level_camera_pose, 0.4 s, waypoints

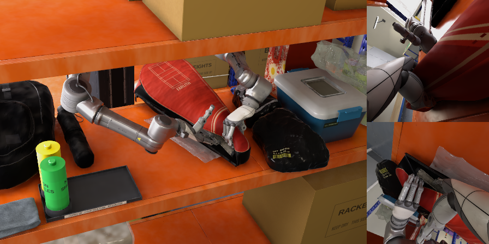R 173 939 1437, 80 -34 49, 28 94 19, 104, tips 8 -14 132, 28 149 111, 5 165 110, -19 150 111. L 240 1014 1407, 3 96 -29, 82 14 55, 25, tips 13 -15 134, 23 -56 132, 5 -56 138, -11 -72 132. Base. Camera 1064, 3 55 83, 100 -5 0
R543735609580466549528594519104t500500500i500500500m500500500r500500500 L560754602503596471582514555025t500500500i500500500m500500500r500500500 B500500500

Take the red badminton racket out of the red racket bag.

R544736610577459549534591522104i500497503m501499500r500499501 L559753601501595468582517554012t504464492i500506499m500513493r500506498
